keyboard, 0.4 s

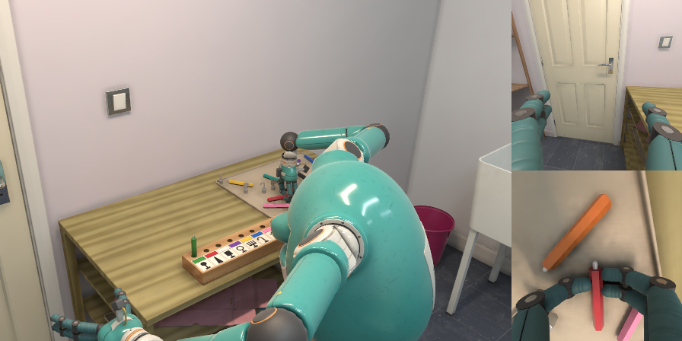R 141 975 1722, -1 100 0, 39 0 -92, 10, tips 0 -14 128, 12 13 129, -12 13 129. L -334 772 871, -74 5 67, 67 6 74, 126, tips 0 75 145, 12 -74 147, -12 -74 147. Base. Camera 977, 1 45 89, 100 -3 0

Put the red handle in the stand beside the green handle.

R> r4 x10 thumb 0 1 1
